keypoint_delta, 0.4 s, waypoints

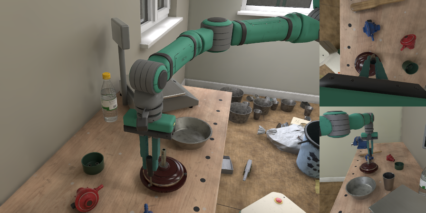R -23 504 542, 1 100 0, -96 1 29, 17. Camera 637, 0 50 87, 100 -1 0

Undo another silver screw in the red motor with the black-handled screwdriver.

R498503502482500489517499510
